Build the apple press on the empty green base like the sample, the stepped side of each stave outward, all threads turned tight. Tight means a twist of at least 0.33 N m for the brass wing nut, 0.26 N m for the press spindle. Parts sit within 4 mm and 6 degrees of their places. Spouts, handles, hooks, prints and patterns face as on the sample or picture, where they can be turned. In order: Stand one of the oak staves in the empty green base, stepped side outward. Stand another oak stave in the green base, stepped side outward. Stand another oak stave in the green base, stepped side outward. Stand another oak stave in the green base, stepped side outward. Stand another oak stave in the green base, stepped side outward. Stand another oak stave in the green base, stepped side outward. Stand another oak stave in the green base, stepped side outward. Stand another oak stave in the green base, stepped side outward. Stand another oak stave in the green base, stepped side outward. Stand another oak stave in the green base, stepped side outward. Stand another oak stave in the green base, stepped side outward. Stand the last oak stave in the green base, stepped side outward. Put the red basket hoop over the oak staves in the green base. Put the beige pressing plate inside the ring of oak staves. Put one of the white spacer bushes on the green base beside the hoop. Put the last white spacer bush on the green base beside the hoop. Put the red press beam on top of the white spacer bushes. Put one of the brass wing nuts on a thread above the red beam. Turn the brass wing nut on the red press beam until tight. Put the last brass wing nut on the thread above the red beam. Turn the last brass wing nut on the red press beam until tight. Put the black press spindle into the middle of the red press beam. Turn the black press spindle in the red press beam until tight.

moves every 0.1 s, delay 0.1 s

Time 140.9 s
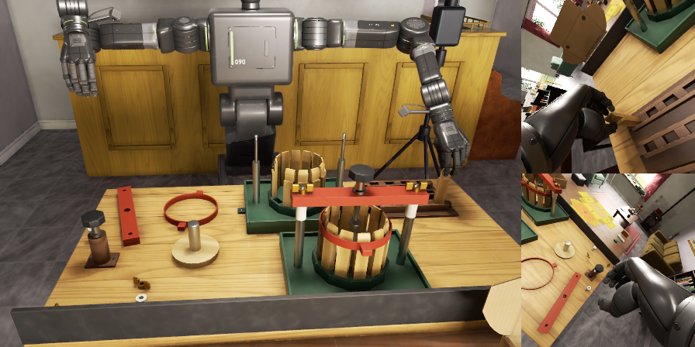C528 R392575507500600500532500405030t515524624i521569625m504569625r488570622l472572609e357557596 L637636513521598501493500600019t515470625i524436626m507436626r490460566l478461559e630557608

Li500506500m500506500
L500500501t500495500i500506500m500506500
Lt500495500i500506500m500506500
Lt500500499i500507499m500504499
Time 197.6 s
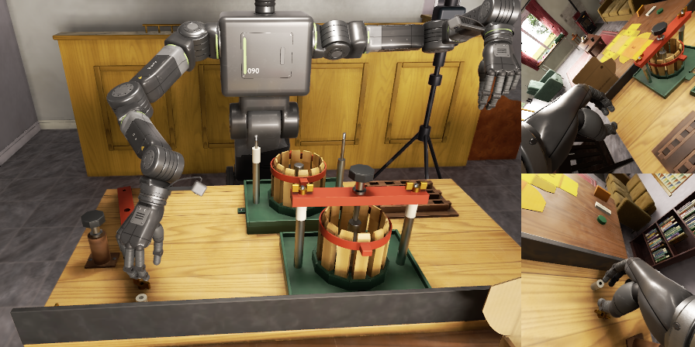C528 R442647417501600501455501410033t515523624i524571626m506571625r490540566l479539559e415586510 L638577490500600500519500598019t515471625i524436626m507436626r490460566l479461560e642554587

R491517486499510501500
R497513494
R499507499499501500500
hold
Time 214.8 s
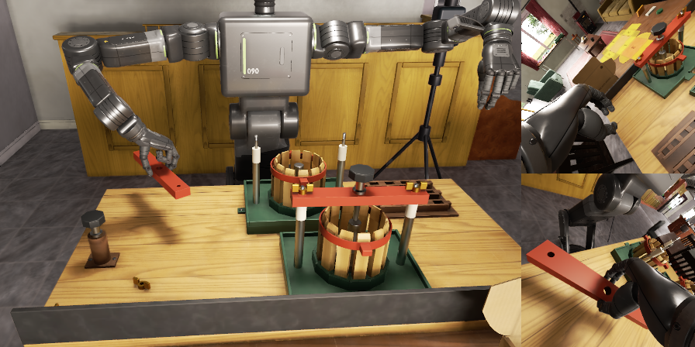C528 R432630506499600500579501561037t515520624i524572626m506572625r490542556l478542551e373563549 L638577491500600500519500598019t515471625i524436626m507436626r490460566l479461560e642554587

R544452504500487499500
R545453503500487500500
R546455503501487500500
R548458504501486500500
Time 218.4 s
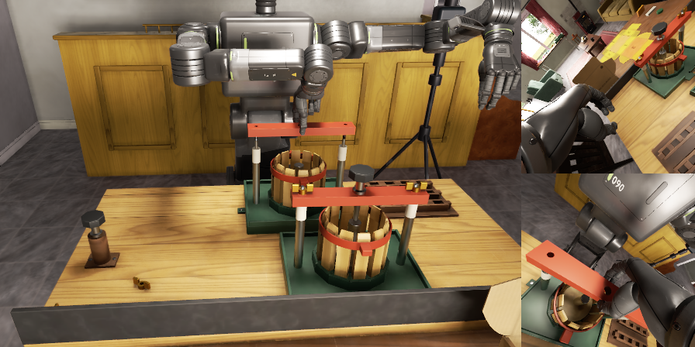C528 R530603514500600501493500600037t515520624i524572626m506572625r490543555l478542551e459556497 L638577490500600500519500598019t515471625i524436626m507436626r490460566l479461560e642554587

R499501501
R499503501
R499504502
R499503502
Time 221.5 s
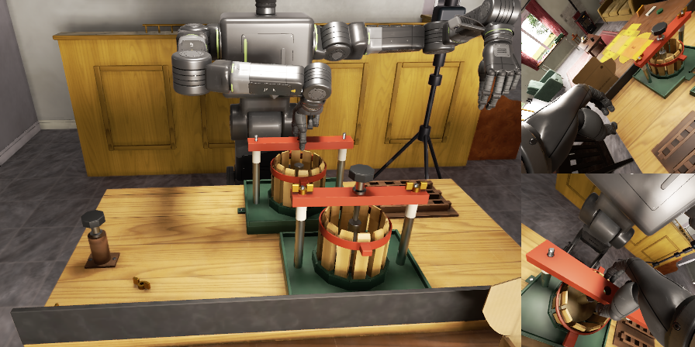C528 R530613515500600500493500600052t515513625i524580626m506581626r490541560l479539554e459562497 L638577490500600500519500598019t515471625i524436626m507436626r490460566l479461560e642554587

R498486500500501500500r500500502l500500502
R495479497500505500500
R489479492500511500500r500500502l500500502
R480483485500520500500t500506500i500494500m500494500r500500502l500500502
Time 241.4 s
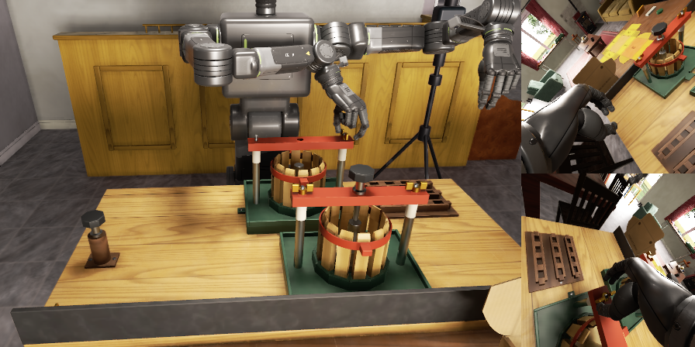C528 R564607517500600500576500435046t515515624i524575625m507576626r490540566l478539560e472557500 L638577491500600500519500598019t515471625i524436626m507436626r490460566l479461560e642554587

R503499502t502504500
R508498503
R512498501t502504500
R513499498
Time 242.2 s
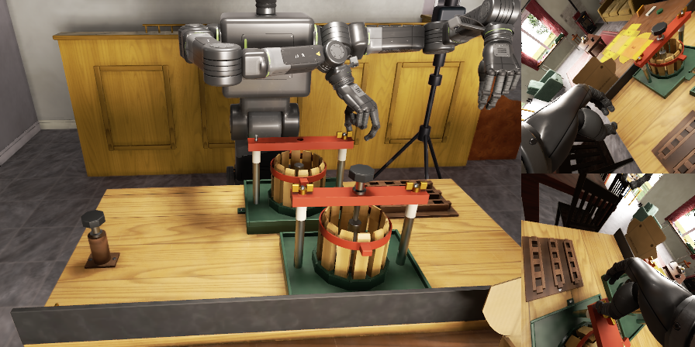C528 R571607514500600500576500435043t517517624i524575625m507576626r490540566l478539560e477558502 L638577491500600500519500598019t515471625i524436626m507436626r490460566l479461560e642554587

R496500485t499504500
R491499487t498504500
R488499489
R487499492t496502500
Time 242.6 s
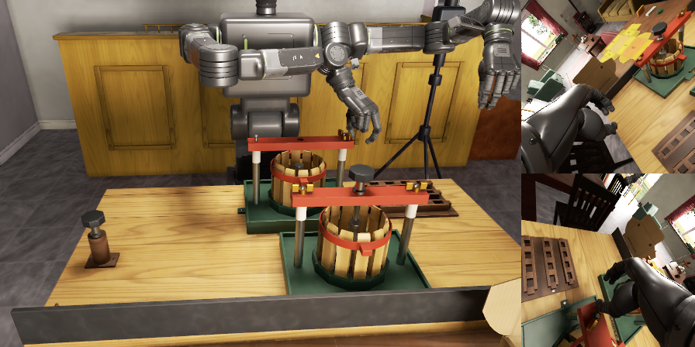C528 R570607509500600500576500435040t518521625i524575625m507576626r490540566l478539560e475558501 L638577491500600500519500598019t515471625i524436626m507436626r490460566l479461560e642554587

R487500496t496500500
R490500500t495498500
Rt496496500
R497500501t496495500
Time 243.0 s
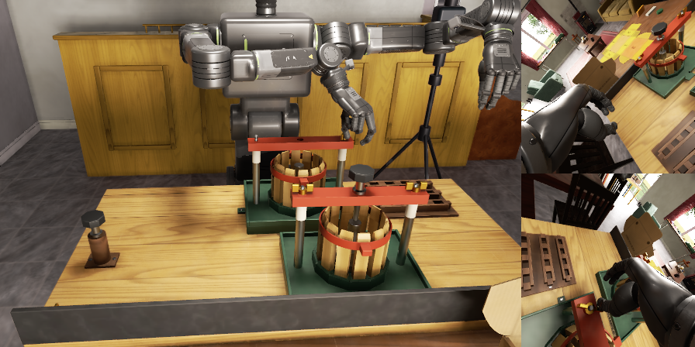C528 R566607507500600500575500434037t515523624i524575625m507576626r490540566l478539560e470558500 L638577491500600500519500598019t515471625i524436626m507436626r490460566l479461560e642554587

Rt497494500
hold
Rt498494500
Rt499495500
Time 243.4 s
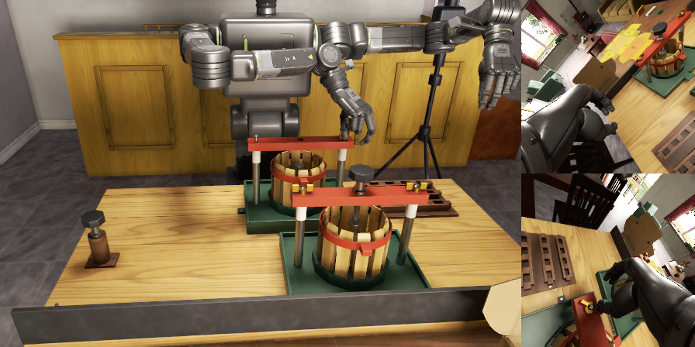C528 R566607507500600500575500434040t514520624i524575625m507576626r490540566l478539560e470558499 L638577491500600500519500598019t515471625i524436626m507436626r490460566l479461560e642554587

Rt499495500
hold
Rt500495500
hold
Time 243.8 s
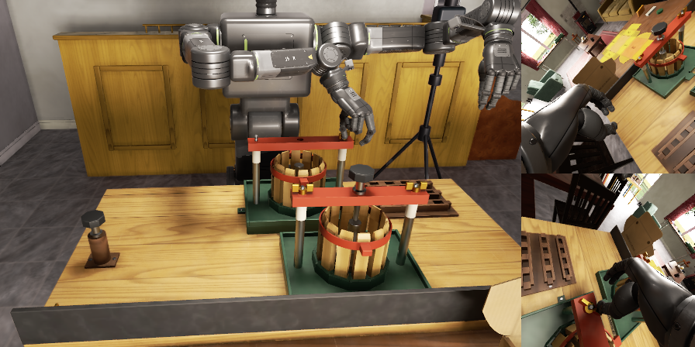C528 R566607507500600500576500434042t514519624i524575625m507576626r490540566l478539560e470558499 L638577490500600500519500598019t515471625i524436626m507436626r490460566l479461560e642554587

hold
R495499502t500496500
R492499504
R490499507t500496500e495497499
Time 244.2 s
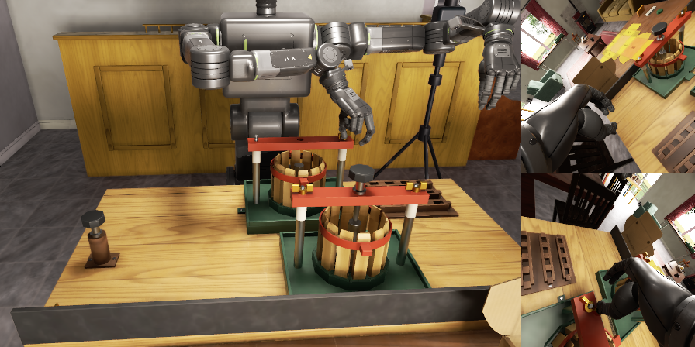C528 R565607507500600500576500434042t515519624i524575625m507576626r490540566l478539560e470558499 L638577490500600500519500598019t515471625i524436626m507436626r490460566l479461560e642554587

R489499509e498496500
R491499510
R494500510t500492501
hold
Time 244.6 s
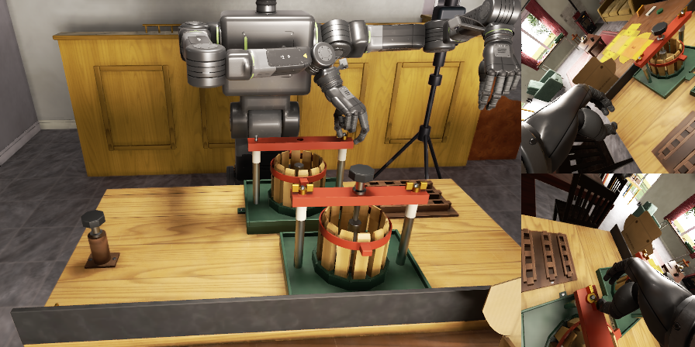C528 R562607509500600500575500434038t514523623i524575625m507576626r490540566l478539560e467557499 L638577490500600500519500598019t515471625i524436626m507436626r490460566l479461560e642553587

Rt501488501
Rt502487501
Rt503486501
Rt503485501
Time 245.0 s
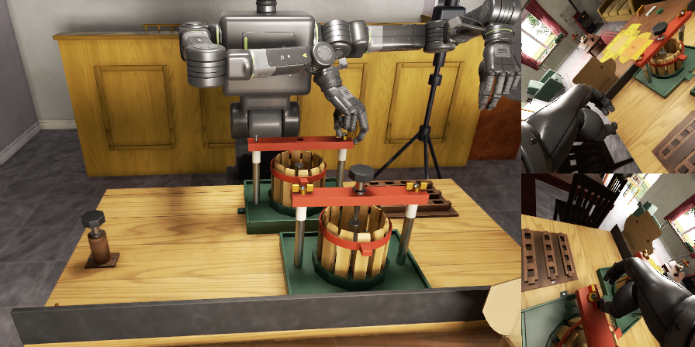C528 R562607510500600500575500434037t513523623i524575625m507576626r490540566l478539560e467557499 L638577490500600500519500598019t515471625i524436626m507436626r490460566l479461560e642553587

Rt504484501
Rt504484501
Rt504483501
R501500501
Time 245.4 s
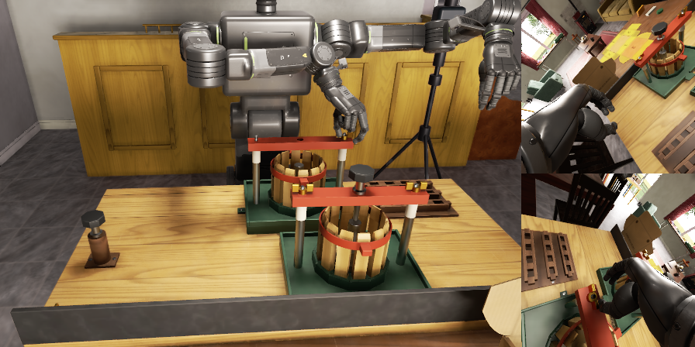C528 R562607510500600500575500434039t514521624i524575625m507576626r490540566l478539560e467557499 L638577490500600500519500598019t515471625i524436626m507436626r490460566l479461560e642553587

R503499497t503492502i500498500m500497500
R503493498t501504501i500492500m500494500
R501487502t500513500i500495500m500494500
R499486509t500510499i500495500m500494499
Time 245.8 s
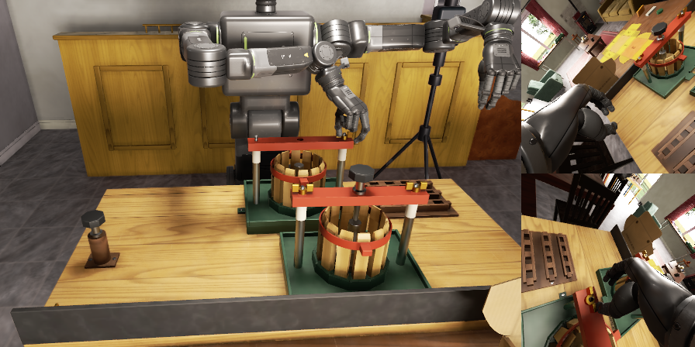C528 R563606509500600500576500435038t515518625i524571625m507571626r490540566l478539560e468557499 L638577491500600500519500598019t515471625i524436626m507436626r490460566l479461560e642553587

R497491518t500507499i500495500m500495499
R496496522t500505499i500497500r500500499l501500499
R496498521t500501500m500499500r499500500l501500500
R497499514t500502500i500498500m500499500
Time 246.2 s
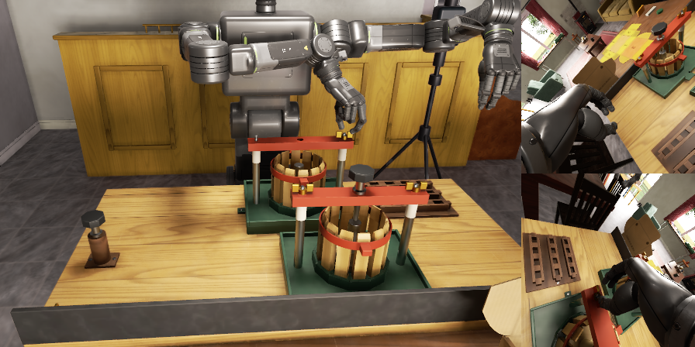C528 R562603515500600500576500435022t515529624i524566625m507566625r490540566l479539559e469555499 L638577491500600500519500598019t515471625i524436626m507436626r490460566l479461560e642553587

Rt500508498i500494499m500496499r500501498l500500498
R499499501t499500500i500499500m500499500r501500500l500499500
Rt500498500r500500501l500500501
Rt500496501l500500501
R499499500500496500500
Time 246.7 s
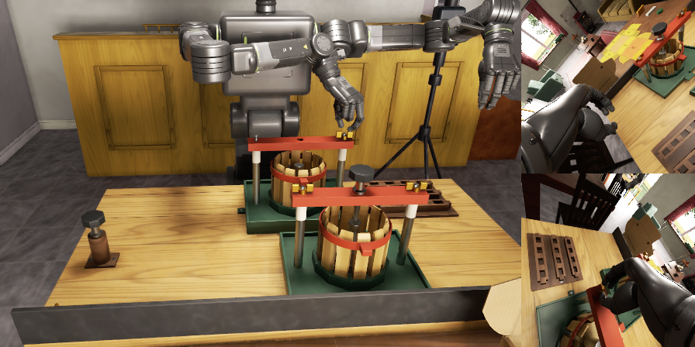C528 R562603518500600500576500435019t515530624i524564625m507564625r490540566l479539559e470555500 L638577491500600500519500598019t515471625i524436626m507436626r490460566l479461560e642553587

R498499500500489500500i500501500e493499498
R497499500500478500500
R496499500500465500500
R496499500501456500500e478500496
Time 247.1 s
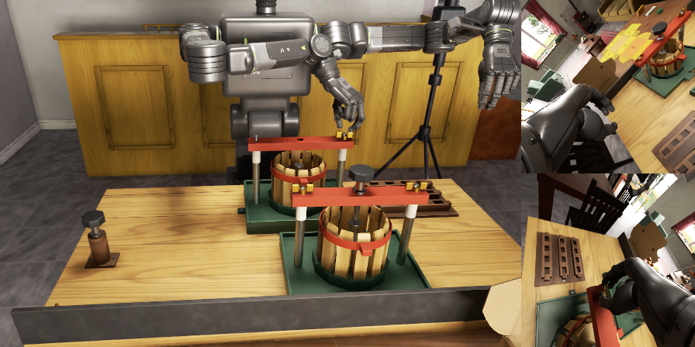C528 R562603518500600500585500447021t515529624i524565625m507565625r490540566l478539560e467556499 L638577491500600500519500598019t515471625i524436626m507436626r490460566l479461560e642554587

R496500499501455499500e486500498
R497499499500456499500e493508499
R498500500500456499500
R498499501500456499500e512517502
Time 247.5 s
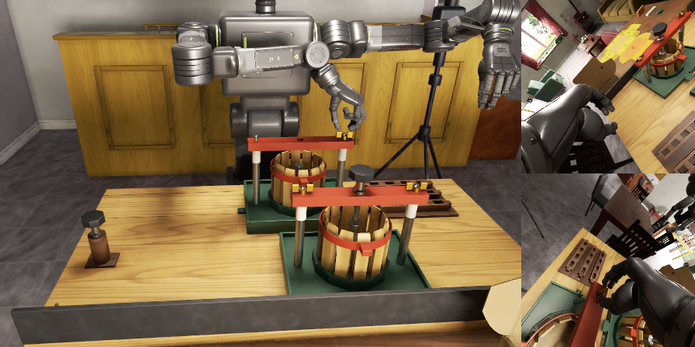C528 R560603517499600500600501507021t515529624i524565625m507565625r490540566l478539560e460557497 L638577490500600500519500598019t515471625i524436626m507436626r490460566l479461560e642553587

R497500501500454500500e518505503
R496500501500453500500e527497505
R497499501500457499500e530494507
R497500501500466499500
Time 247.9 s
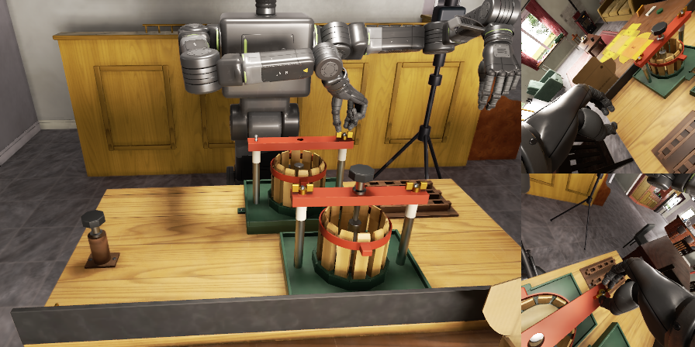C528 R560604517499600500576500565021t515529624i524565625m507565625r490540566l478539560e466561499 L638577491500600500519500598019t515471625i524436626m507436626r490460566l479461560e642554587

R497506501500479500500
R498512501500490500500
R499511501499502500500
R499506501499516500500e489497496
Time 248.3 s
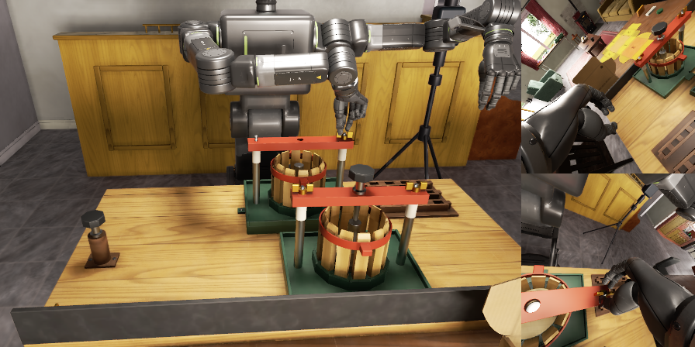C528 R559606517500600501549499587021t515529624i524565625m507565625r490540566l478539560e474562501 L638577490500600500519500598019t515471625i524436626m507436626r490460566l479461560e642553587

R499500502500527500500e480489493
R499499502500535500500e477491494
R500498502500539500500
R501498502500541499500
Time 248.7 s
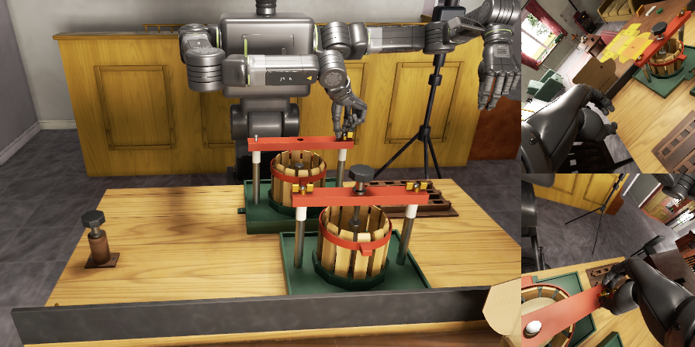C528 R560608518499600500575501566022t514528624i524565625m507565625r490540566l478539560e466560499 L638577491500600500519500598019t515471625i524436626m507436626r490460566l479461560e642554587

R501500502500541499500
R502499502500539500500t505503500m499498500
R502499501500538500500e502480502
R502499500500539500500t508504500e506499501
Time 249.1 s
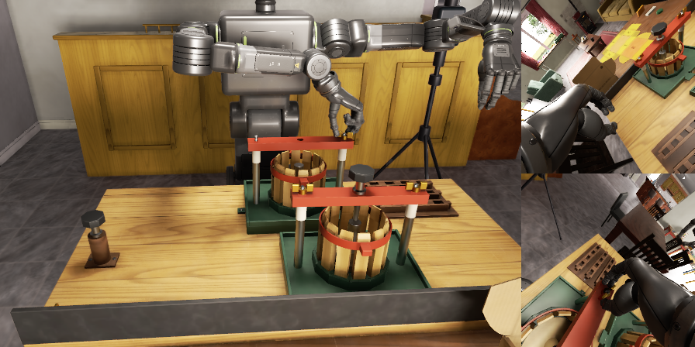C528 R560608518500600500599500516025t509526624i524565625m508567626r490540566l478539560e461549498 L638577491500600500519500598019t515471625i524436626m507436626r490460566l479461560e642553587

R501499499500539499500t510505499m498497499e511520500
R501499498500533499500t513506499e514528501
R501499498500525500500t515507499m498496499e513522501
R500499498500515500500t516508500m497496499
